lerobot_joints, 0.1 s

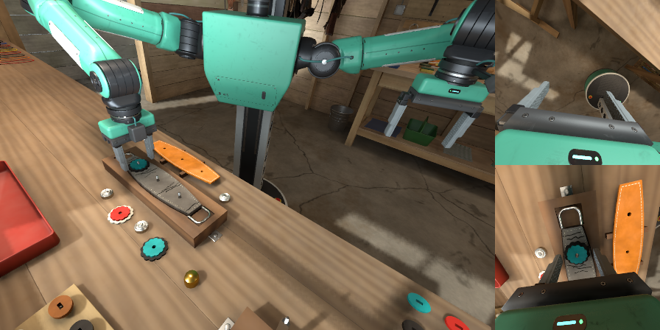R joints 111 38 -117 109 -78 72 -2, 546 -169 63, -1 0 -100, -92 39 0, 63. L joints 6 106 8 118 110 -94 29, 414 474 216, 0 0 -100, 0 -100 0, 110. Torso joints 569. Base. Camera 938 207 430, -78 -16 -60, -27 96 8
{"right_j1.pos": 110.8, "right_j2.pos": 37.8, "right_j3.pos": -117.5, "right_j4.pos": 108.9, "right_j5.pos": -78.5, "right_j6.pos": 71.8, "right_j7.pos": -2.0, "right_grip.pos": 57, "left_j1.pos": 5.6, "left_j2.pos": 105.8, "left_j3.pos": 7.8, "left_j4.pos": 117.7, "left_j5.pos": 110.2, "left_j6.pos": -94.2, "left_j7.pos": 28.8, "left_grip.pos": 100, "t1.pos": 569.0, "forward.pos": 0.0, "left.pos": 0.0, "turn_left.pos": 0.0}

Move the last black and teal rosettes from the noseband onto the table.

{"right_j1.pos": 110.2, "right_j2.pos": 37.7, "right_j3.pos": -117.7, "right_j4.pos": 108.9, "right_j5.pos": -79.2, "right_j6.pos": 71.3, "right_j7.pos": -1.8, "right_grip.pos": 57, "left_j1.pos": 5.6, "left_j2.pos": 105.7, "left_j3.pos": 7.8, "left_j4.pos": 117.7, "left_j5.pos": 110.2, "left_j6.pos": -94.2, "left_j7.pos": 28.8, "left_grip.pos": 100, "t1.pos": 569.0, "forward.pos": 0.2, "left.pos": 0.1, "turn_left.pos": 0.0}
